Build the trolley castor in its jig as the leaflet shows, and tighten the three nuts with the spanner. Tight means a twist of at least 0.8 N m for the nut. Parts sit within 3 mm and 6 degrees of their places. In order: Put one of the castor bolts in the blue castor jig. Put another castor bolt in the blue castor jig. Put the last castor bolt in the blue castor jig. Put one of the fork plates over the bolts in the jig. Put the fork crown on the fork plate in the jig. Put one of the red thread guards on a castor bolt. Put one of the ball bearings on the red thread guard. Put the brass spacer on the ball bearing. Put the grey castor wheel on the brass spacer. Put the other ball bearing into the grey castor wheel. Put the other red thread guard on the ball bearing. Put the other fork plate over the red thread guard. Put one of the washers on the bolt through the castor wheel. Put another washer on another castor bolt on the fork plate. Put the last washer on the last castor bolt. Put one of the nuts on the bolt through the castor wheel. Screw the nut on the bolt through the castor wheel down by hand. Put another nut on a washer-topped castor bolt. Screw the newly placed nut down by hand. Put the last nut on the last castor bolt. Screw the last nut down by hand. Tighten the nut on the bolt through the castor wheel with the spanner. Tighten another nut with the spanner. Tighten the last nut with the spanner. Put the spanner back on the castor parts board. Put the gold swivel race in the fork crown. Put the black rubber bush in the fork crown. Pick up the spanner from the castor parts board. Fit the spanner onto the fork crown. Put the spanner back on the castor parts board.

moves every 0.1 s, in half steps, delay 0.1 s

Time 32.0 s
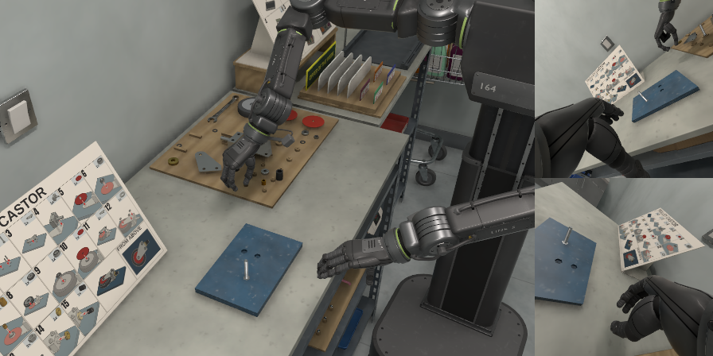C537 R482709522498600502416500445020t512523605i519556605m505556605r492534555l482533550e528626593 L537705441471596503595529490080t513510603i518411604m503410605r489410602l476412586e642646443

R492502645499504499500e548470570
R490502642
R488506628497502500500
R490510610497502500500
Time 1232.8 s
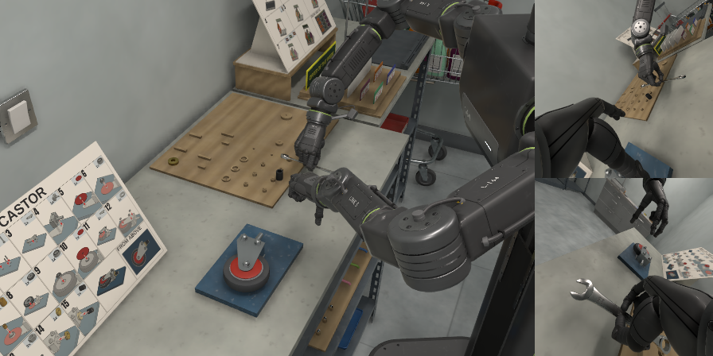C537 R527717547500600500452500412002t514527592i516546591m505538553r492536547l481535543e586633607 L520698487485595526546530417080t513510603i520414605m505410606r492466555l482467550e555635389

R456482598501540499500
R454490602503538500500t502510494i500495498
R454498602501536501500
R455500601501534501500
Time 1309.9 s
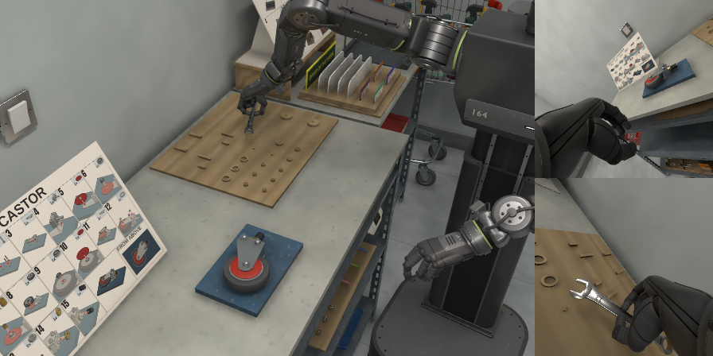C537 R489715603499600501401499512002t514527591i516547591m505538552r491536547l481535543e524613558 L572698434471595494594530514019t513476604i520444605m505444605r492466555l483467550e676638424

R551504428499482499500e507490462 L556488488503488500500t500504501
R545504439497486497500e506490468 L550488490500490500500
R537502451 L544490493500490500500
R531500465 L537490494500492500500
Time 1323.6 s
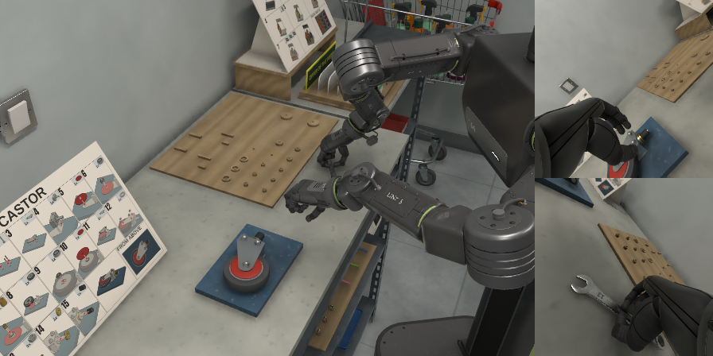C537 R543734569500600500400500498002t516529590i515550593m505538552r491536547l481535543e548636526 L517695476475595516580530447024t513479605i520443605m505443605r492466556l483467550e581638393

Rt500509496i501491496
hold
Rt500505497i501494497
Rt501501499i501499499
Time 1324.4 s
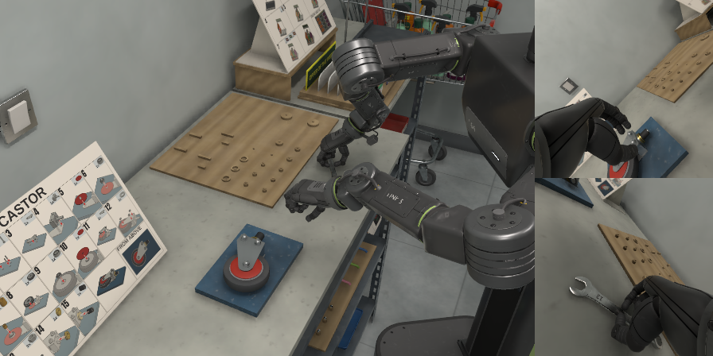C537 R543734569500600500400500498004t516527590i515551593m505538552r491536547l481535543e548636526 L517695476475595516580530447024t513479605i520443605m505443605r492466556l483467550e581638393

Rt499492500i499508498m500498506l500499503
Rt499495500m500498506r500498504l501497504
Rt499498500m500500505r500499505l501499504
Rm500500504
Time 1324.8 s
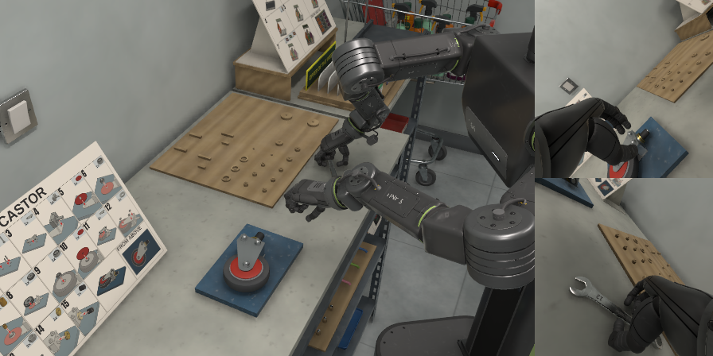C537 R543734569500600500400500498014t515520590i514559591m505536559r492534551l482533547e548636526 L517695476475595516580530447024t513479605i520443605m505443605r492466556l483467550e581638393

Rl500500502
Ri500499500r500500502
Rl500500501
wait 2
R501494501
R501488501
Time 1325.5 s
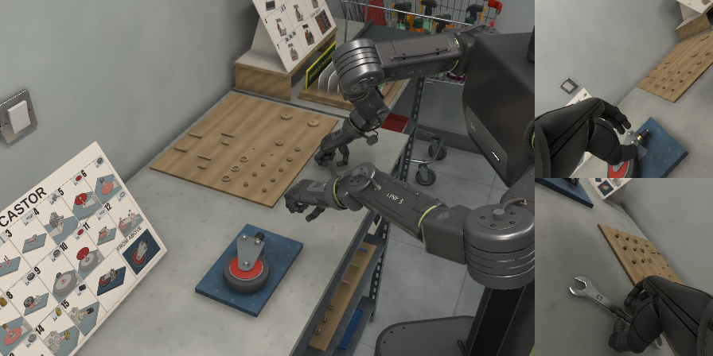C537 R543734569500600500400500498014t514520590i514558591m505536562r492534556l482533550e548636526 L517695476475595516580530447024t513479605i520443605m505443605r492466556l483467550e581638393

R501480499
R501472499e503470503
R500462500e502456509
R501456501e504448510
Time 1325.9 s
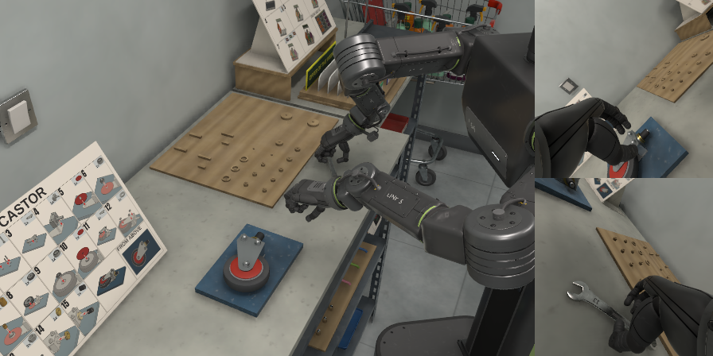C537 R543730569500600500400500498014t514520590i514558591m505536562r492534556l482533550e548633526 L517695476475595516580530447024t513479605i520443605m505443605r492466556l483467550e581638393

R501456501e505446509
R503462500e507454507
R503476500e504470507
hold
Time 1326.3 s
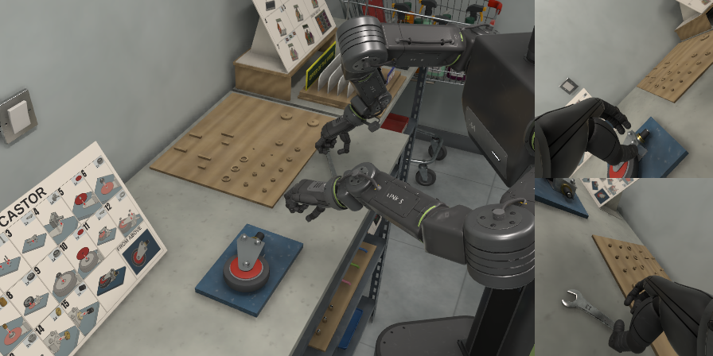C537 R543723569500600500400500498014t514520590i514558591m505536562r492534556l482533550e549624527 L517695476475595516580530447024t513479605i520443605m505443605r492466556l483467550e581638393

hold
hold
hold
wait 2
R494486508500498500500e500476516
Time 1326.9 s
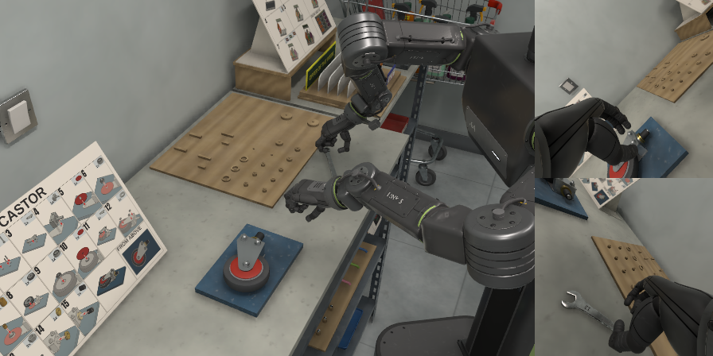C537 R543722569500600500400500498014t514520590i514558591m505536562r492534556l482533550e549623528 L517695476475595516580530447024t513479605i520443605m505443605r492466556l483467550e581638393

R488472516e503456537
R475454530499496501500e506426558
R465444542499496501500e515408580
R450438555500494500500e525398598
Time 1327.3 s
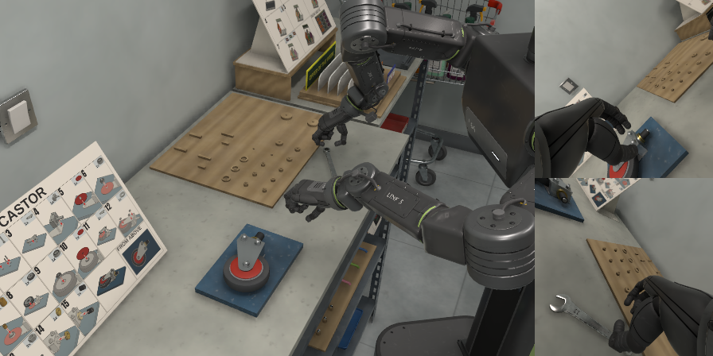C537 R540717572500600500400500497014t514520590i514558591m505536562r492534556l482533550e549616533 L517695476475595516580530447024t513479605i520443605m505443605r492466556l483467550e581638393

R436440564500494500500e530412594
R429446571500494500500e526438578
R427454572500494500500e522456574
R431460567e519472566
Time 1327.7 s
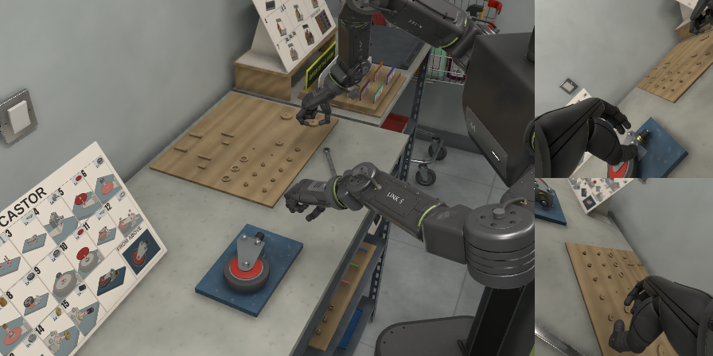C537 R529707583500600500400500493014t514520590i514558591m505536562r492534556l482533550e554600549 L517695476475595516580530447024t513479605i520443605m505443605r492466556l483467550e581638393

R440468556501496501500e514482552
R453474544
R467480529
R482486516
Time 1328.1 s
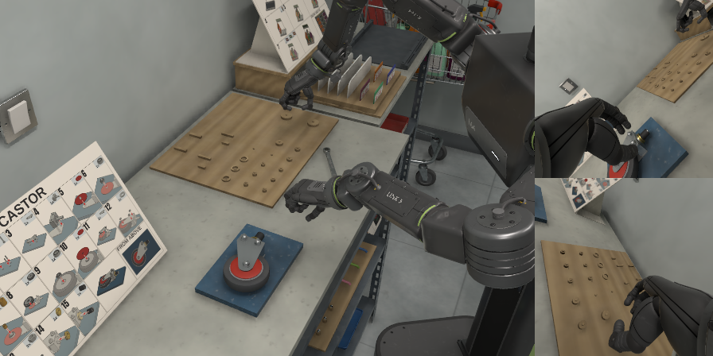C537 R518702592500600500400500491014t514520590i514558591m505536562r492534556l482533550e556596559 L517695476475596516580530447024t513479605i520443605m505443605r492466556l483467550e581638393

R493492507
hold
hold
hold
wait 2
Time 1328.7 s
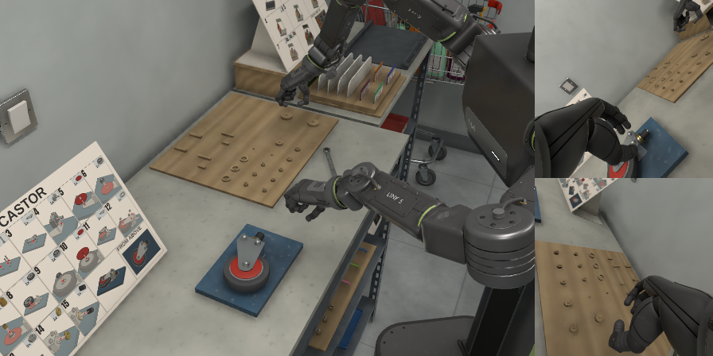C537 R516701594500600500400500491014t514520590i514558591m505536562r492534556l482533550e557596561 L517695476475596516580530447024t513479605i520443605m505443605r492466556l483467550e581638393

R503500497
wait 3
R508484506500498506500
R513468512501498513500
R519448518503500519500
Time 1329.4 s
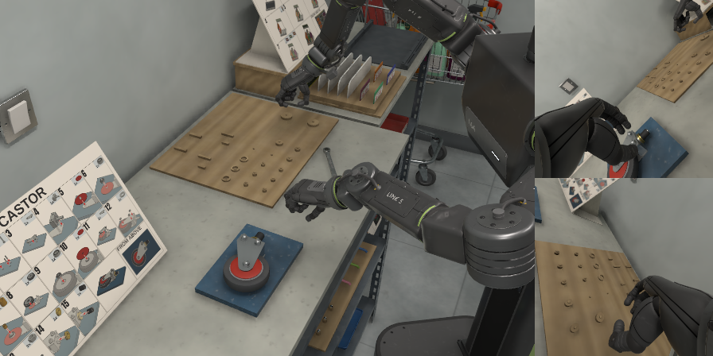C537 R516700594499600500400499491014t514520590i514558591m505536562r492534556l482533550e557596561 L517695476475596516580530447024t513479605i520443605m505443605r492466556l483467550e581638393

R521432521503500524500e532460509
R524420524503500527500e542452514
R524414527502500530500e546452516
R524420527504500529500e544458514
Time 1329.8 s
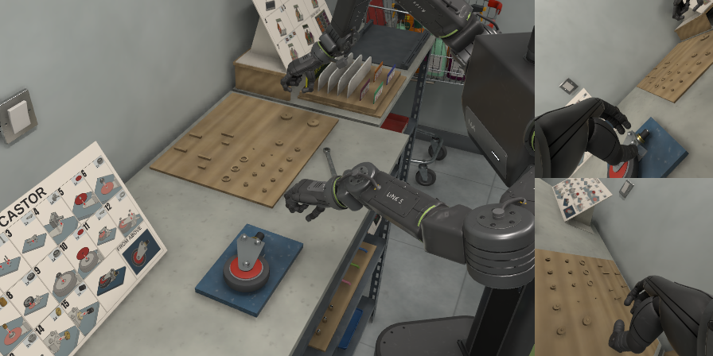C537 R519689597485599501402486490014t514520590i514558591m505536562r492534556l482533550e562589562 L517695476475596516580530447024t513479605i520443605m505443605r492466556l483467550e581638393

R522428525504500526500e540464512
R516442521503500521500e532472512
R512456516500500516500
R506474510501500510500
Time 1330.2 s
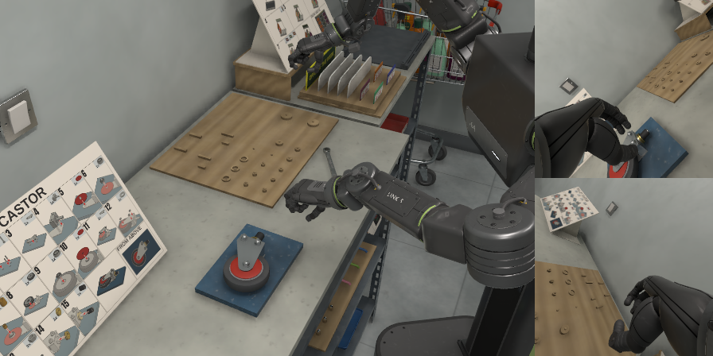C537 R522676602469595503405470490014t514520590i514558591m505536562r492534556l482533550e570582564 L517695476475596516580530447024t513479605i520443605m505443605r492466556l483467550e581638393

R504488504
hold
hold
hold
R511504506500502497500
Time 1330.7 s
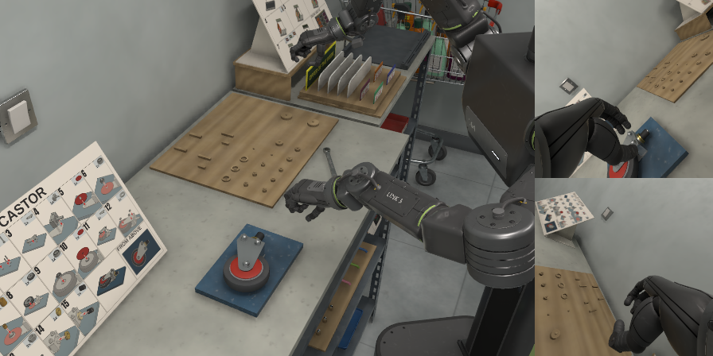C537 R523673603465594504407466490014t514520590i514558591m505536562r492534556l482533550e572580565 L517695476475596516580530447024t513479605i520443605m505443605r492466556l483467550e581638393

R531514523504506489500e484514490
R561526548507510478500e466528482
R595530571512516465500e448544471
R625524587516524454500e434562462
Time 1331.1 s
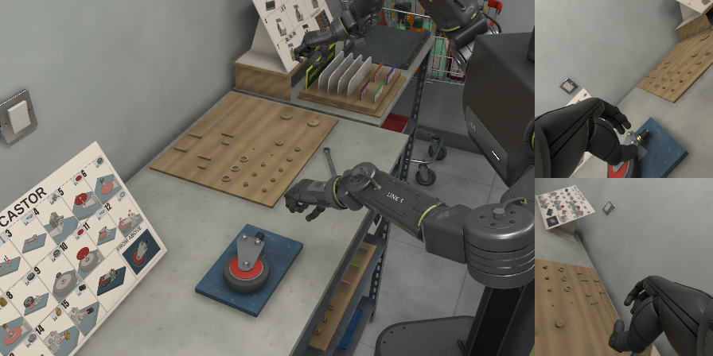C537 R527675607471596506404472492014t514520590i514558591m505536562r492534556l482533550e569582564 L517695476475595516580530447024t513479605i520443605m505443605r492466556l483467550e581638393

R650506594519530446500e424580453
R662478589523534442500e420598445
R660444572526538439500e422614438
R644416549531540441500e429626435
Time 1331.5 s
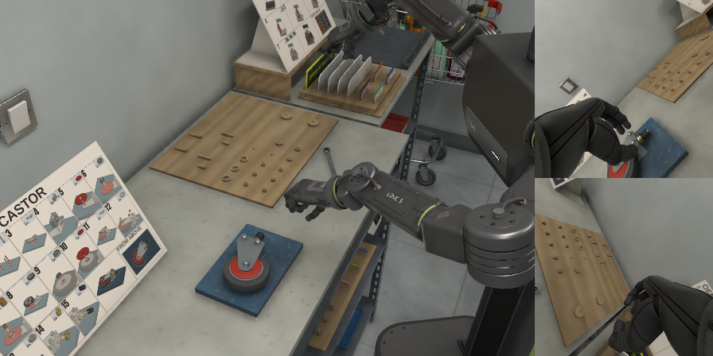C537 R552677624502598519400501506014t514520590i514558591m505536562r492534556l482533550e558594558 L517695476475596516580530447024t513479605i520443605m505443605r492466556l483467550e581638393

R619398523533540444500e440634433
R588392497534536451500e454634436
R558398478534532460500e470624439
R536412468529526469500e479610446
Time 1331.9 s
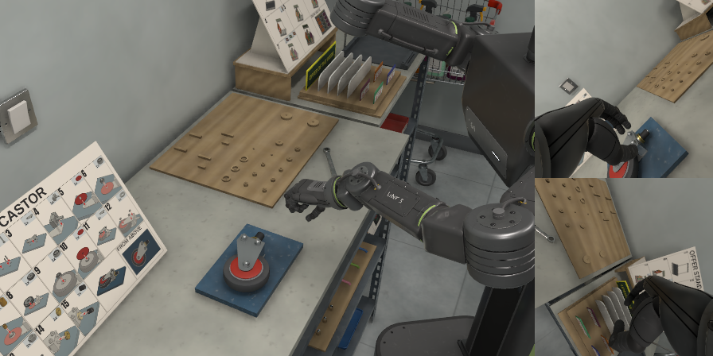C537 R576661630539587531410529532014t514520590i514558591m505536562r492534556l482533550e547616547 L517695476475596516580530447024t513479605i520443605m505443605r492466556l483467550e581638393

R521432466524520476500e491592463
R513454472516514485500e495568473
R507476483509508492500
hold
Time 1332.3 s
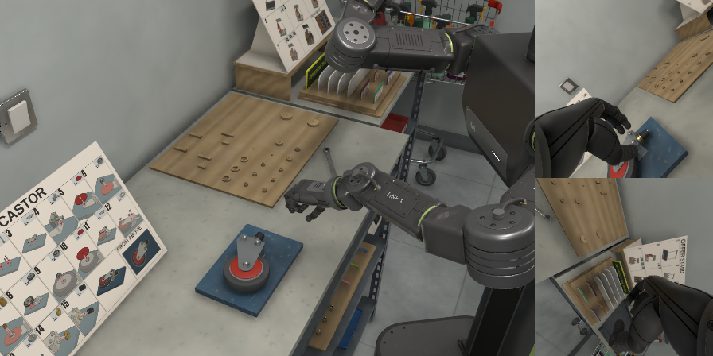C537 R581647625555574538420535548014t514520590i514558591m505536562r492534556l482533550e545631540 L517695476475596516580530447024t513479605i520443605m505443605r492466556l483467550e581638393

hold
hold
hold
R501496504503502500500
R499488520508506506500e495514512
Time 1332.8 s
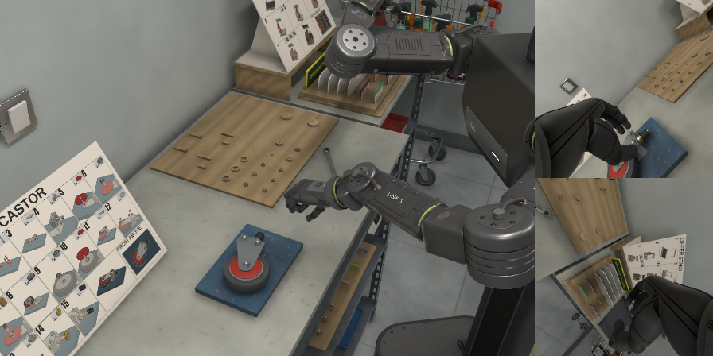C537 R581646624557573538421536550014t514520590i514558591m505536562r492534556l482533550e545633539 L517695476475595516580530447024t513479605i520443605m505443605r492466556l483467550e581638393

R493476541519512515500e495518534
R487460567530518525500e491528550
R483442590540522534500e493534573
R481420608551524543500e496542589
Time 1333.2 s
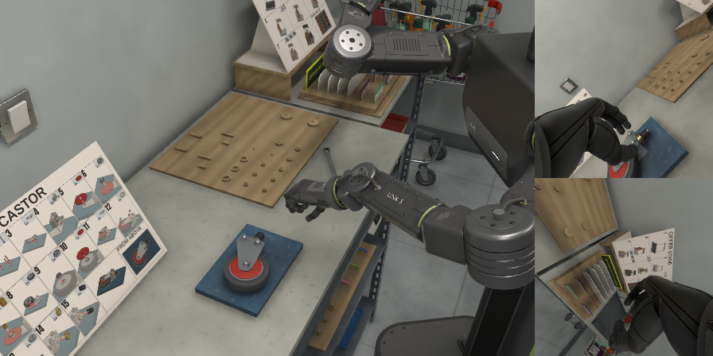C537 R579642630554573541422525558014t514520590i514558591m505536562r492534556l482533550e544636544 L517695476475595516580530447024t513479605i520443605m505443605r492466556l483467550e581638393

R475396620562522552500e504548611
R471370624570516558500e514554624
R466348621574506563500e528558641
R459334608577496563500e547562653
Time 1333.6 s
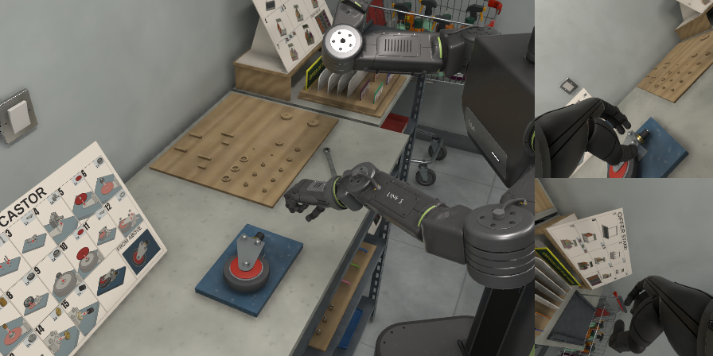C537 R574625651540570559431482570014t514520590i514558591m505536562r492534556l482533550e544643563 L517695476475595516580530447024t513479605i520443605m505443605r492466556l483467550e581638393

R452330585574484557500e567564657
R443340556568476547500e591566660
R432360523561472529500e615556660
R418392495550470512500e636548652
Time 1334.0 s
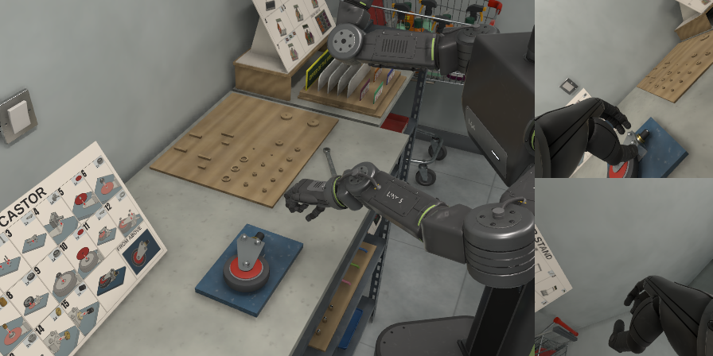C537 R564596668516549586443433548014t514520591i514558591m505536562r492534556l482533550e554652590 L517695476475595516580530447024t513479605i520443605m505443605r492466556l483467550e581638393

R401428473541472495500e651528638
R384464459532474482500e654496620
R373500452524478473500e651464602
R371534454518480469500e634436579
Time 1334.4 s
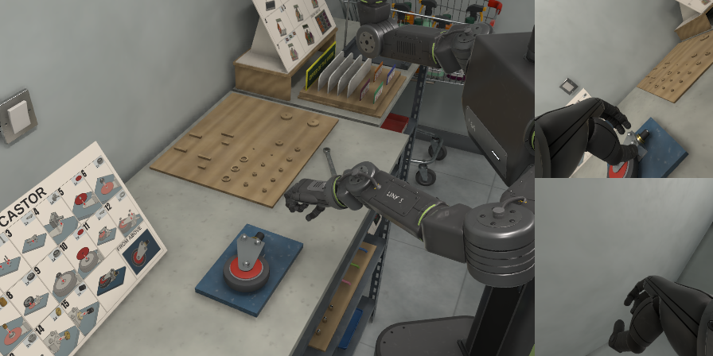C537 R547580666502525597439424521014t514520590i514558591m505536562r492534556l482533550e578657615 L517695477475596516580530447024t513479605i520443605m505443605r492466556l483467550e581638393

R378560461511484467500e613414558
R393576469505488466500e590402538
R412584479499492469500e570394521
R433584487499496472500
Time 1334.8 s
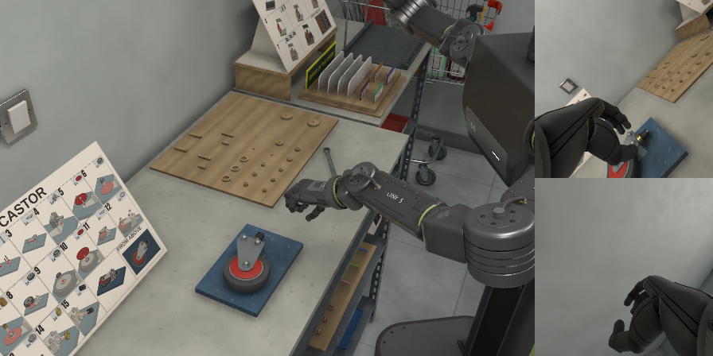C537 R525589659498517598424436509014t514520590i514558591m505536562r492534556l482533550e599644627 L517695476475596516580530447024t513479605i520443605m505443605r492466556l483467550e581638393

R451578493497500476500
R466566495497502481500e515420492
R479550497498502486500e508436491
R489532499e503456492
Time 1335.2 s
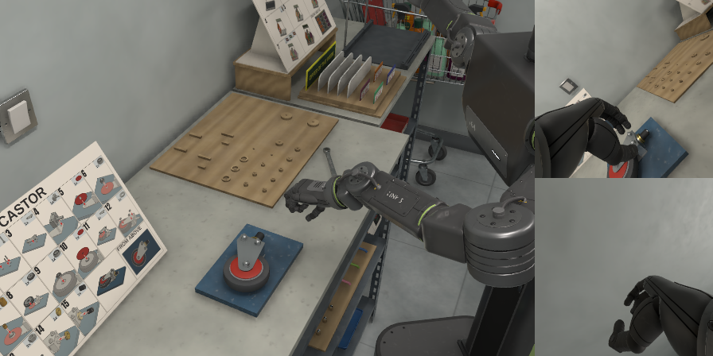C537 R515603658500518598415448510014t514520590i514558591m505536562r492534556l482533550e605628628 L517695476475596516580530447024t513479605i520443605m505443605r492466556l483467550e581638393

R497516500499500496500
hold
R503500497
hold
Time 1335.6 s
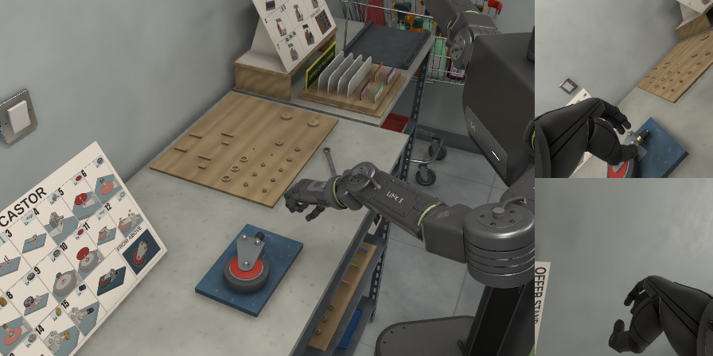C537 R513607658502518598413452510014t514520590i514558591m505536562r492534556l482533550e606622627 L517695476475596516580530447024t513479605i520443605m505443605r492466556l483467550e581638393

hold
hold
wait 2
R506498498
R507496496
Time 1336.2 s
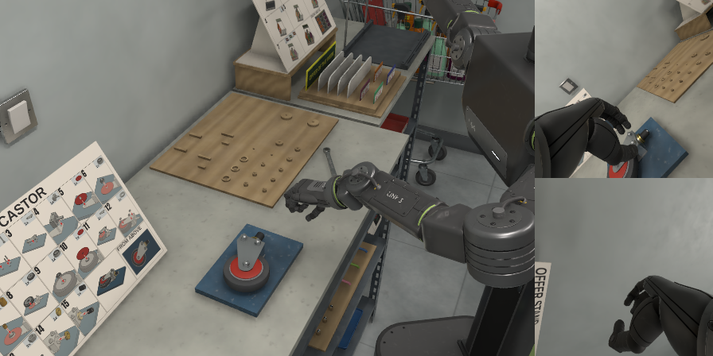C537 R513607658502518598413452510014t514520590i514558591m505536562r492534556l482533550e606622627 L517695476475596516580530447024t513479605i520443605m505443605r492466556l483467550e581638393

hold
hold
hold
R503500497
R498514494496496498500
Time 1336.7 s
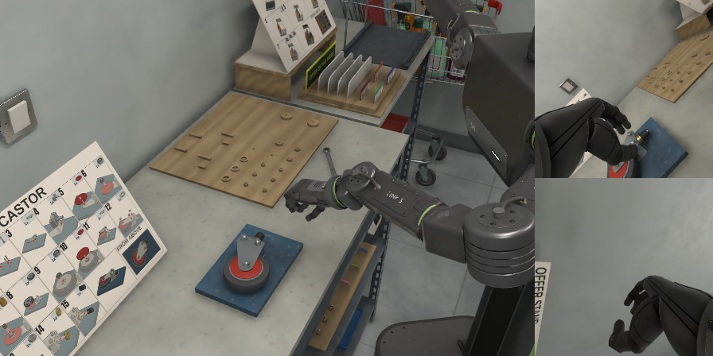C537 R513607657502518598413452510014t514520590i514558591m505536562r492534556l482533550e606622627 L517695476475596516580530447024t513479605i520443605m505443605r492466556l483467550e581638393

R484550479485486495500e501506501
R469610453468472488500e503512503
R460676415444458482500e508522506
R464732372422450475500e504534507
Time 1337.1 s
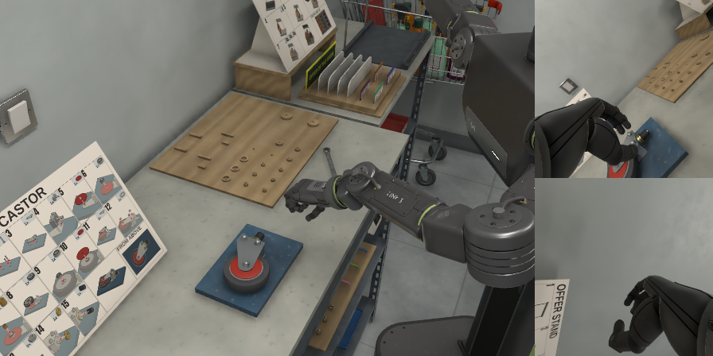C537 R509620652492530595410457506014t514520590i514558591m505536562r492534556l482533550e606624627 L517695476475596516580530447024t513479605i520443605m505443605r492466556l483467550e581638393

R484766325401446470500e501544507
R516774286388450463500e497546505
R553752261382458457500e497546505
R583708261388468455500e493544504
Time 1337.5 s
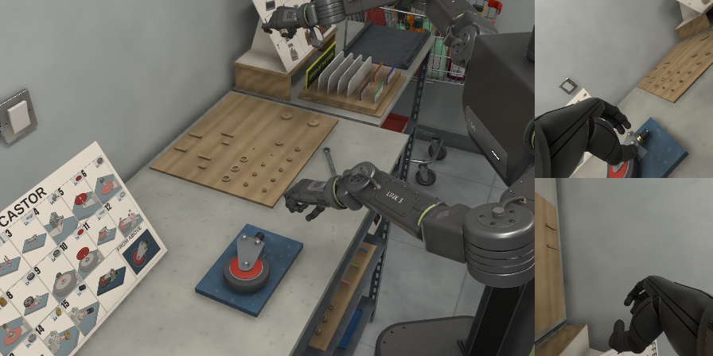C537 R506667621478579558403476497014t514520590i514558591m505536562r492534556l482533550e607630629 L517695477475596516580530447024t513479605i520443605m505443605r492466556l483467550e581638393

R594652286402478456500
R584600335426486464500
R559554397452494476500
R531524451475498487500
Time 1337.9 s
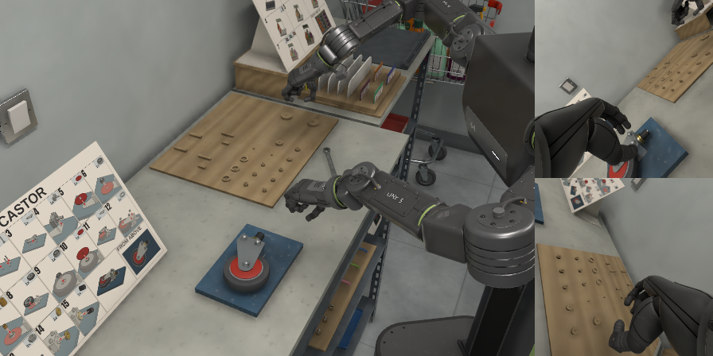C537 R521694585496600507400497491014t514520590i514558591m505536562r492534556l482533550e606636629 L517695476475596516580530447024t513479605i520443605m505443605r492466556l483467550e581638393

R513506481
hold
hold
hold
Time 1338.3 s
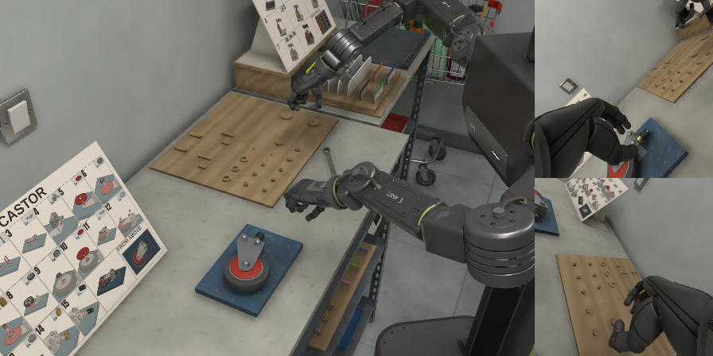C537 R524696581500600500400500491014t514520590i514558591m505536562r492534556l482533550e605637629 L517695476475596516580530447024t513479605i520443605m505443605r492466556l483467550e581638393

hold
hold
R500498500
hold
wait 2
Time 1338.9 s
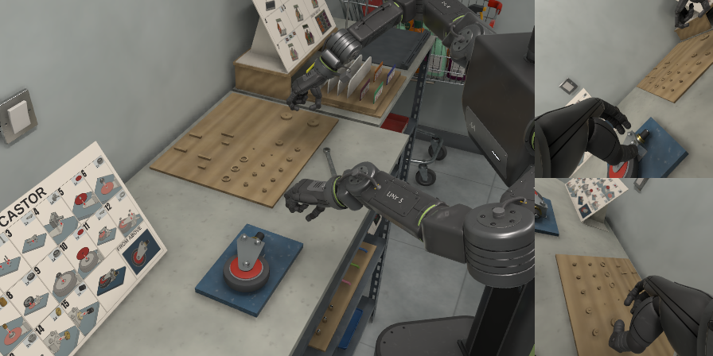C537 R523696581500600500400500491014t514520590i514558591m505536562r492534556l482533550e605637629 L517695476475596516580530447024t513479605i520443605m505443605r492466556l483467550e581638393

R515508490t500501500
R532520479
R553536466500498500500
R568550456
R578564450
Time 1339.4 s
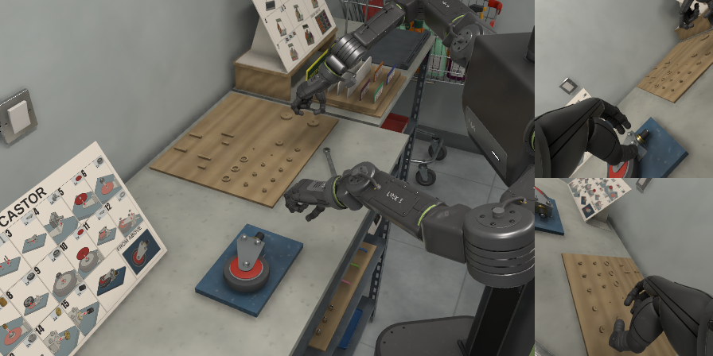C537 R528700578500600500400500491014t514521591i514558591m505536562r492534556l482533550e606636629 L517695476475596516580530447024t513479605i520443605m505443605r492466556l483467550e581638393

R578576450500498500500
R565584459
R546584470
R525572483
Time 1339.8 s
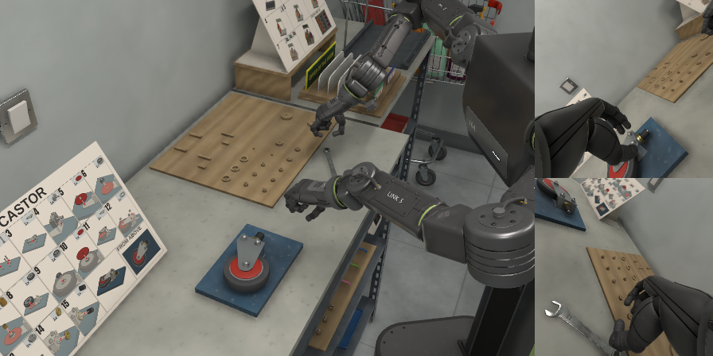C537 R540712570500600500401500490014t514521591i514558591m505536562r492534556l482533550e605639629 L517695476475596516580530447024t513479605i520443605m505443605r492466556l483467550e581638393

R513556494
R506532498
R504514499
hold
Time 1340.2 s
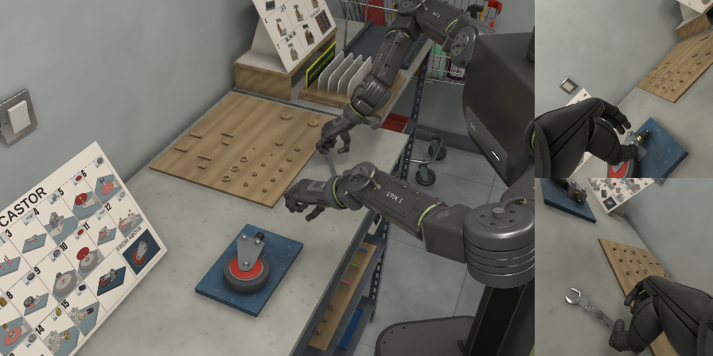C537 R544723568500600500401500490014t514521591i514558591m505536562r492534556l482533550e603646628 L517695476475596516580530447024t513479605i520443605m505443605r492466556l483467550e581638393

hold
hold
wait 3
R501508499500498500500
R503518497
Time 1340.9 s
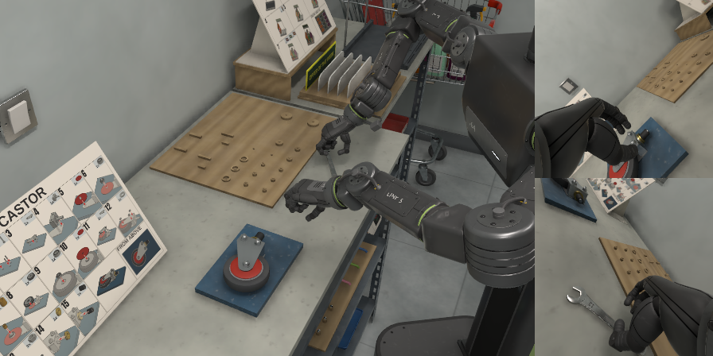C537 R544724568500600500401500490014t514521591i514558591m505536562r492534556l482533550e603646628 L517695476475596516580530447024t513479605i520443605m505443605r492466556l483467550e581638393

R503526497
R502528496
R502526496
R502524496
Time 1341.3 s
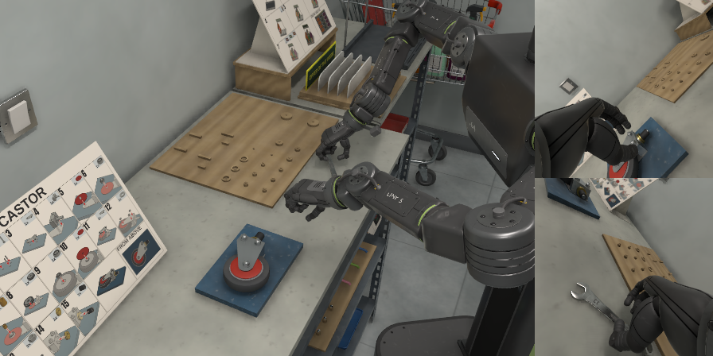C537 R544729568500600500401500489014t514521591i514558591m505536562r492534556l482533550e603649628 L517695476475596516580530447024t513479605i520443605m505443605r492466556l483467550e581638393

R501524499
R501524499
R501522499
R501516499
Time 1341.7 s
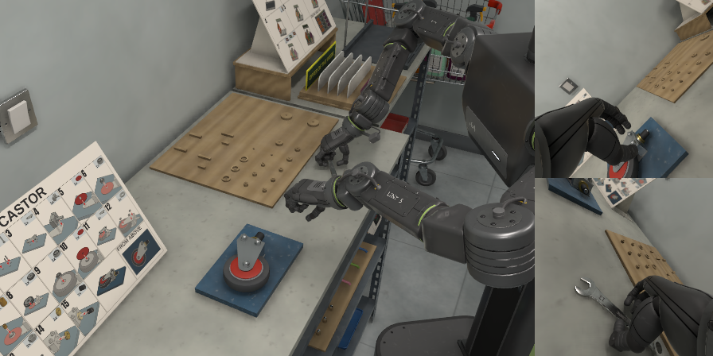C537 R544733568500600500401500489014t514521591i514558591m505536562r492534556l482533550e602653627 L517695476475596516580530447024t513479605i520443605m505443605r492466556l483467550e581638393

R501510499
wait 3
Ri500499500
R504500499
hold
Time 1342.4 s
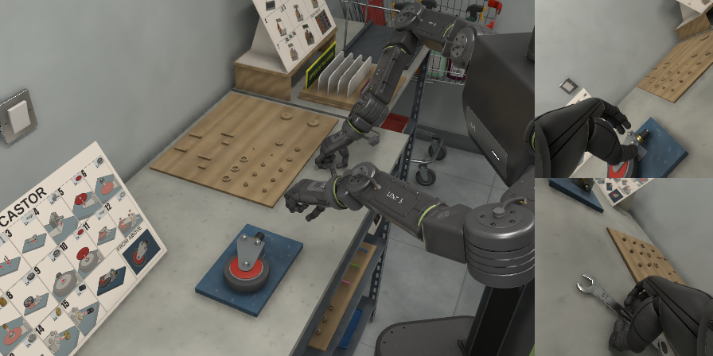C537 R543735568500600500401500489013t514521591i514558591m505536562r492534556l482533550e602654627 L517695476475596516580530447024t513479605i520443605m505443605r492466556l483467550e581638393

Ri500500501
R501500499
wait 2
Rt500505500i500495500
hold
Ri501495500
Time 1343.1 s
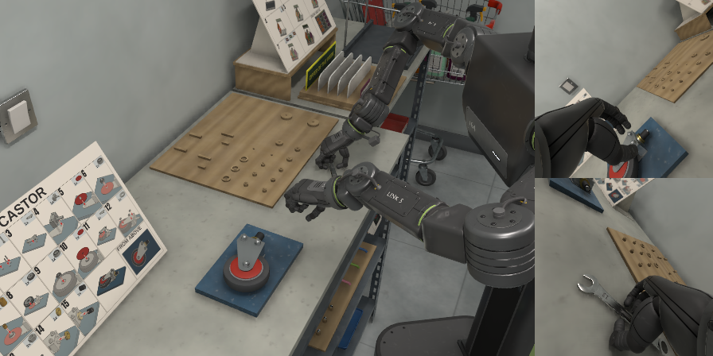C537 R544735568500600500401500489011t514522591i514556591m505536562r492534556l482533550e602654627 L517695476475596516580530447024t513479605i520443605m505443605r492466556l483467550e581638393

Ri500496501
Rt500501500i500496501
Rt500502500i500496500
Rt500499500i500499500
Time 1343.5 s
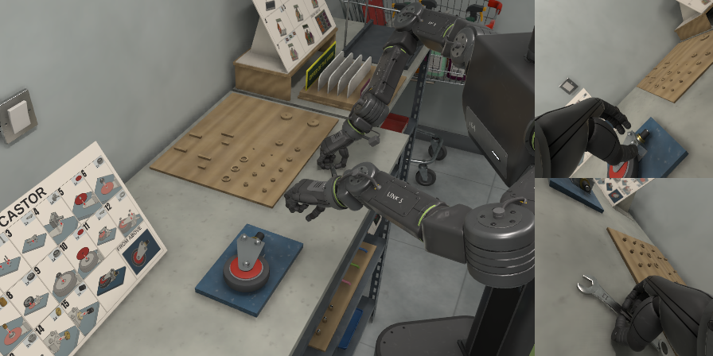C537 R544735567500600500401500489004t514526591i515550592m505536562r492534556l482533550e602654627 L517695476475596516580530447024t513479605i520443605m505443605r492466556l483467550e581638393

Rt501501499i501498499r500500499
Rt501504497i501495497m500500498r500500498l501500498
Rt501507497i501494497m500500497r500500497
R503498500l501500498
R503494500t501507498i501493498m500500497r500500498l500500498
R503490500t500505498i501494498r500500498l500500498
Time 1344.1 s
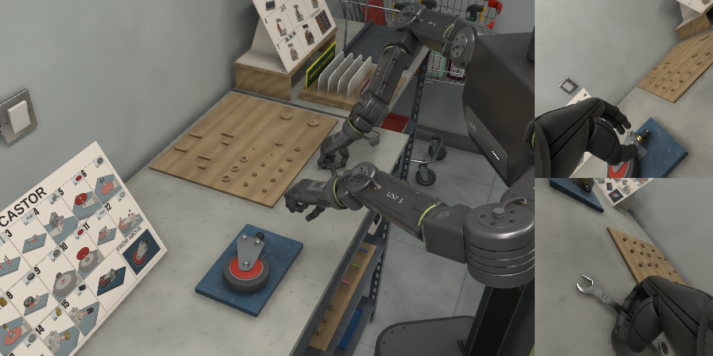C537 R544735568500600500401500489002t515528589i515549591m506536559r492534553l483533547e602654627 L517695476475596516580530447024t513479605i520443605m505443605r492466556l483467550e581638393

R501484499t500503499i501496498m500500497r500500498l500500498
R501482499m500501498r500501498l500501499
R500480500
R500480500t501505498i501496499
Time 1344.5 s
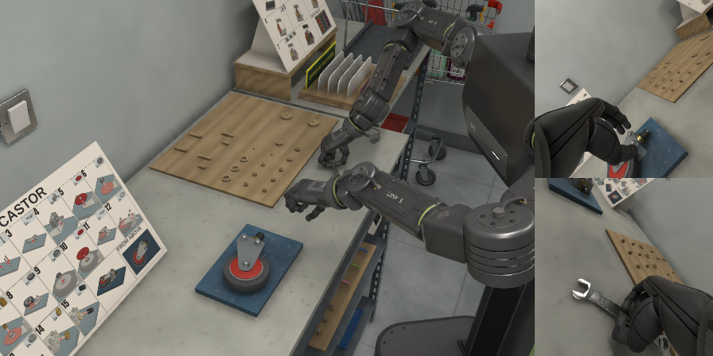C537 R544733568500600500401500489002t514527590i516548591m506537556r492534550l482534545e602653627 L517695476475596516580530447024t513479605i520443605m505443605r492466556l483467550e581638393

R500480500
R501484499t501507497i500495498r500501499l500500499
Rt501509496i500494497m500500499
hold
